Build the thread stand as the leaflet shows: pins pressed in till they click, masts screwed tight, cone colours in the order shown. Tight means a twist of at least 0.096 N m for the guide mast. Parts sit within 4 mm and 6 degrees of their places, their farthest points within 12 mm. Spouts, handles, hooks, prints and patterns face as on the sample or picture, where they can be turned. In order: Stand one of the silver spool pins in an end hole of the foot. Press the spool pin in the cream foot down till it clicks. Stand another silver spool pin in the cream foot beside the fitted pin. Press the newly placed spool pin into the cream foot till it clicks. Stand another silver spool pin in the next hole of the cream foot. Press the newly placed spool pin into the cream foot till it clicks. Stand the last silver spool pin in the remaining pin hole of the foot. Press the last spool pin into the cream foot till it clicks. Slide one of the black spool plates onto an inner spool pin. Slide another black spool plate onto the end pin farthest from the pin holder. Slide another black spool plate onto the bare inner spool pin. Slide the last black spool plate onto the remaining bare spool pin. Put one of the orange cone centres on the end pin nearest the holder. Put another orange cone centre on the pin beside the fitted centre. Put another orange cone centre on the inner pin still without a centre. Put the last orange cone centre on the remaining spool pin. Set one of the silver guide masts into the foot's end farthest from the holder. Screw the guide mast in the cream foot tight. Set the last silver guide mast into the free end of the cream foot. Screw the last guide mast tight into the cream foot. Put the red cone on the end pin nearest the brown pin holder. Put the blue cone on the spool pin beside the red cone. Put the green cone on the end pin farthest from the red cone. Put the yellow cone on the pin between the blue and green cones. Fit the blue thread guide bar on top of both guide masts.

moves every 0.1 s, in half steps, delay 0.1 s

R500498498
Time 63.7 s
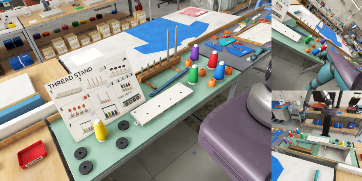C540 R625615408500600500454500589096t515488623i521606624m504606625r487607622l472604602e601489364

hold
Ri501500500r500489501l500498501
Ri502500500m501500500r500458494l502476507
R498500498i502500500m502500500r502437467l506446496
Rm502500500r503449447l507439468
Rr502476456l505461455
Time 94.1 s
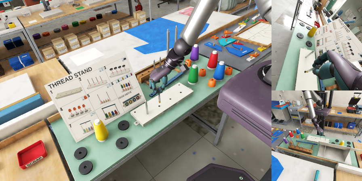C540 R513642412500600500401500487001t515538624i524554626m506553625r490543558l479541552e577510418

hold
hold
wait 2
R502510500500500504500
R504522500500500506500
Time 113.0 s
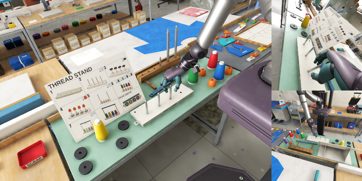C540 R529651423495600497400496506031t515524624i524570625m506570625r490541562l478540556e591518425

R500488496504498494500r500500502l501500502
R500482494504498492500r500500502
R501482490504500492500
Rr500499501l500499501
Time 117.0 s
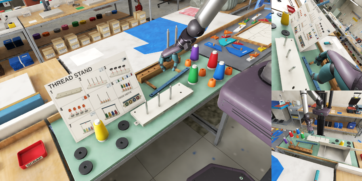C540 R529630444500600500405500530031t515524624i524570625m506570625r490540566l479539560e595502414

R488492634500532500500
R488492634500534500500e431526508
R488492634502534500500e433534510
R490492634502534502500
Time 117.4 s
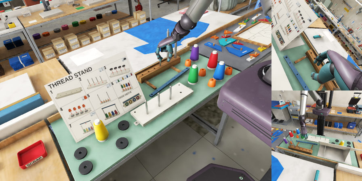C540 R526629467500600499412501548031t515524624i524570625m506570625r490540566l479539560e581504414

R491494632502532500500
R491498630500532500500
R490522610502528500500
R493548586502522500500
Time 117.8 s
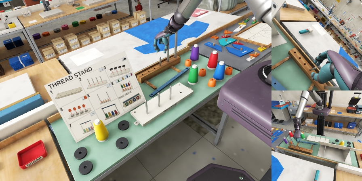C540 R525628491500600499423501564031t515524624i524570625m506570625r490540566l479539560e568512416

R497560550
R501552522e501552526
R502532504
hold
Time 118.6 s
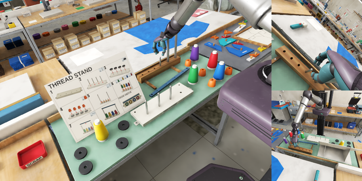C540 R524638500500600500428500570031t515524624i524570625m506570625r490540566l479539560e564525421

R502516498t500503500i500499500
R502532498t500507499i499497500m500498500r500500498l500500498
R502554496t500502500i500499500m500499500r500500501l501500500
R500562498t500505499i500497500m500497500r500500499l500500499
R500558496t500501500i500499500m500500501r500500501l500500501
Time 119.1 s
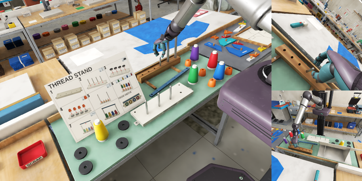C540 R524643500500600500428500570025t515529624i523568625m506568625r490540565l479539559e564529423

R502544498t500505499i500497500m500498500r500500499l500501499
R502524498t500497500i500499500m500499500r500500501l500500501
Ri500501500
Rt500496501i500501500
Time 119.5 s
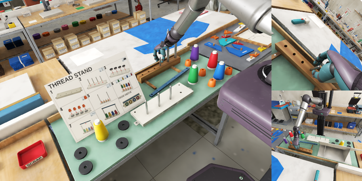C540 R524652500500600500428500570020t515531624i524565625m506567625r490540565l479539559e565535425

R502498498
hold
Rt500505500i500495500m500495500
Rt500506500
Ri500495500m500495500
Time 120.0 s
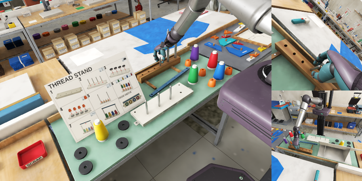C540 R524652500500600500428500570020t515529624i524564625m506564625r490540566l478539560e565535426

Rt500505500i500495500m500495500
Rt500504500i500495500m500495500
Rt500504500i500495500m500495500
Rt500505500i500495500m500495500
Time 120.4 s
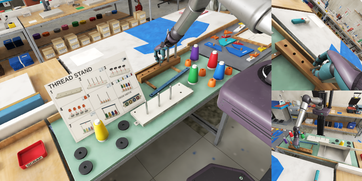C540 R524652500500600500428500570008t515535625i524558625m506558625r490540566l478539560e565535426

Rt500505500i500495500m500495500
Rt500500499i500494500m500495500
Rt500504498i499498499m500499499l501500499
Rt501509497i499497498m500498498r500500497l501500497
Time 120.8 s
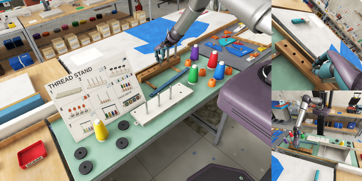C540 R524652500500600500428500570003t515536625i524553626m506553626r490540566l478539560e565535426

Ri499499498
Rt501509498i499497499m500497499r500500497l501500497
Rm499496498r500500497l501500497
Rt500507498i499495498r500500497
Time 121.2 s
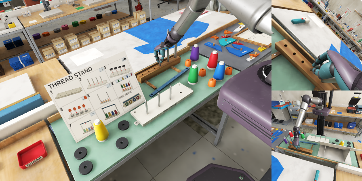C540 R524652500500600500428500570002t515538624i524555626m507555626r490540563l479539557e565535426

Rr500500497l500500498
hold
Rt501507498r500501498l500501498
R502496498
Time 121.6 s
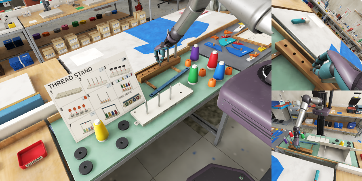C540 R524652500500600500428500570000t515539624i524554625m506554625r490540560l479539554e565535426

R502482498
R502464498r499501499l500501499
R500432498e493454482
R502410494e494434472
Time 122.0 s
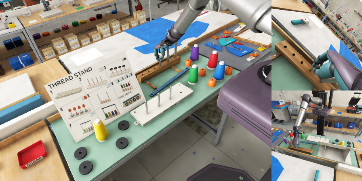C540 R524649500500600500428500570000t515539624i524554625m506554625r490541558l479540552e565534425

R509398474502494500500r500501499e506414466
R519406447500488498500e524406465
R531438414500480498500e552410473
R538468392500476500500
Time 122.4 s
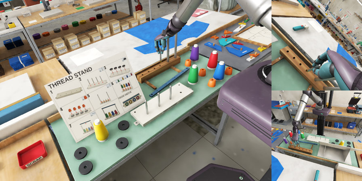C540 R525632495500600501426500567000t515539624i524554625m506554625r490542557l479541552e566520420

R545492378498472500500
R543498374498472500500
R543500374498470500500
R543502372500470500500e595470491
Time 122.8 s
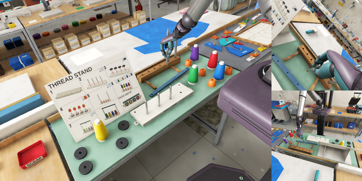C540 R532630474500600501416500554000t515539624i524554625m506554625r490542557l479541552e580507417

R545500374500470500500e595476491
R545502374498472500500e589482489
R543502374498472502500e577486486
R541512378498472502500e571498492
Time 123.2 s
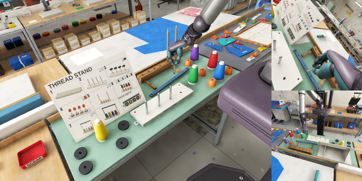C540 R540630453500600501408500538000t515539624i524554625m506554625r490542557l479541552e597502415

R534534400500476500500e569526512
R524558425500482500500e552552533
R514566457m501498500e524556539
R505554480
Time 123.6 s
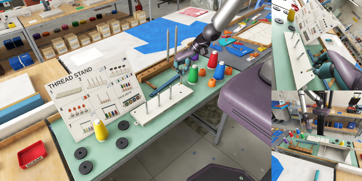C540 R545637436500600501403500526000t515539624i524554625m506554625r490542557l479541552e609505416

R502530494
R500512498
hold
hold
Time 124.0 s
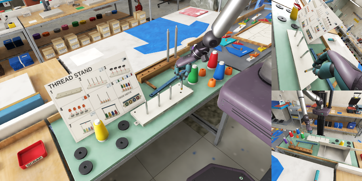C540 R546642435500600500403500525001t515539624i524555625m507554626r490542557l479541552e609511420

hold
hold
Ri498495498m499497498
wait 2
R500512496504500502500
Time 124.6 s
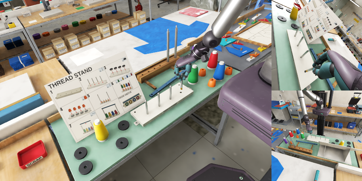C540 R546642435500600500403500525000t515539624i524555625m506553625r490542557l479541552e608511420

R500524494510500503500
R500530494512500503500
R500526496510500503500
R502520498
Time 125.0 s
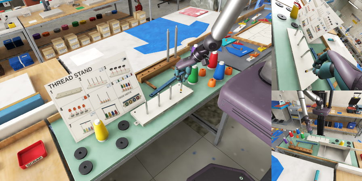C540 R545646435499600504403498525000t515539624i524555625m506553625r490542557l479541552e602511421

R502516498
R502508500502500500500
hold
hold
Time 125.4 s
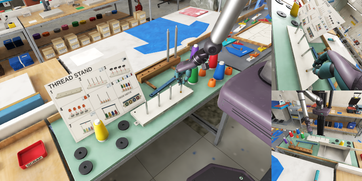C540 R546649435498600507403496525000t515539624i524555625m506553625r490542557l479541552e599514423

hold
R500504498
R500508498
R500510498
